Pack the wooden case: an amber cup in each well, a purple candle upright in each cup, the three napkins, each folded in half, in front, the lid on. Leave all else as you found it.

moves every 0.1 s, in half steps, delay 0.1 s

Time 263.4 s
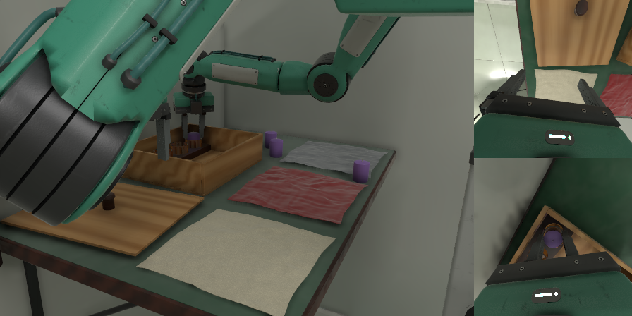C518 R469579550495598517596500530037e558528506 L461555415500600500555500584110e471518324

hold
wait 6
R503498501
hold
hold
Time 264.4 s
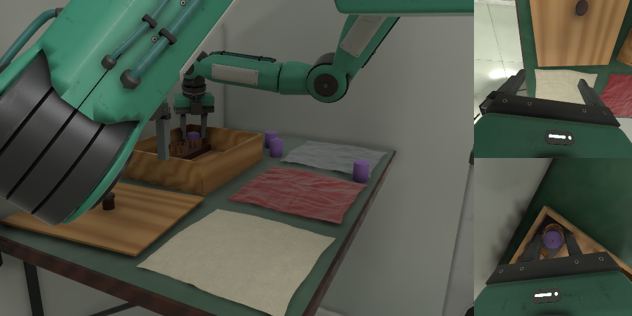C518 R470579550495598517596500530046e558528506 L461555415500600500555500584110e471518324

hold
R503490498
R504478495
R505462492
R505448490
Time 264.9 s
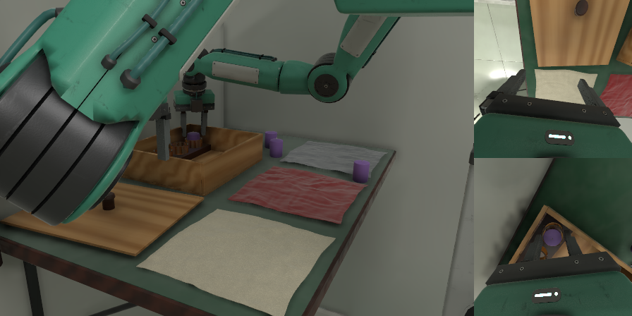C518 R470575549495598517596500530046e559528506 L461555415500600500555500584110e471518324

R513442490500498500500
R525444494500494500500
R546458507500486500500
R567476518500480500503
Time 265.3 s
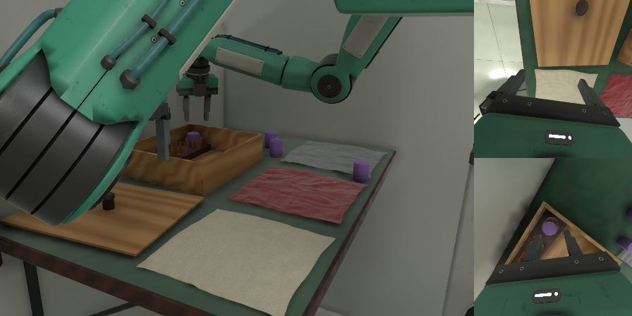C518 R475564548494598517594500535046e563529508 L461555415500600500555500584110e471518324

R584490526500476500500
R590498529498474501500
R593500530498474501500
R590500529500474500504
